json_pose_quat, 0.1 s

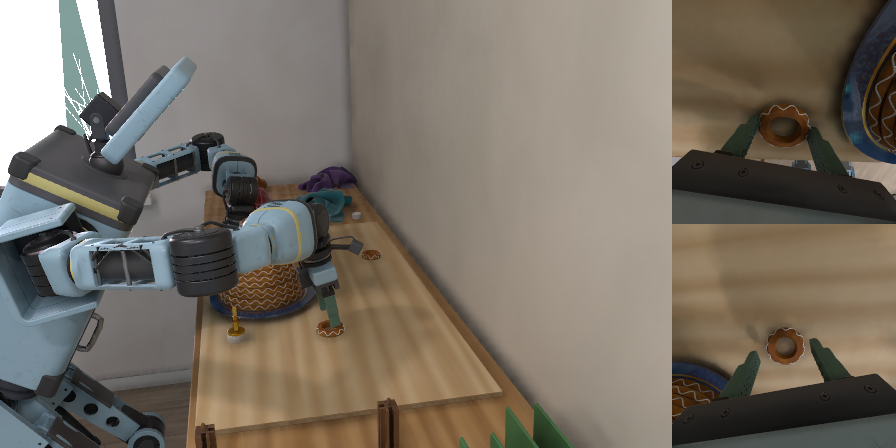R 568 -195 55, 18 2 -98, 12 -99 0, 70. L 374 183 27, -17 4 -98, -22 -97 0, 67. Base. Camera 410 -1366 652, 14 94 -32, 99 -16 -4
{"right": {"position": [0.568, -0.195, 0.055], "rotation": [0.004, -0.994, -0.061, -0.088], "gripper": 0.070}, "left": {"position": [0.374, 0.183, 0.027], "rotation": [0.009, -0.990, 0.112, 0.088], "gripper": 0.067}, "base": [0.000, 0.000, 0.000]}

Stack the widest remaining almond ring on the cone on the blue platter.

{"left": {"position": [0.374, 0.183, 0.034], "gripper": 0.062}}
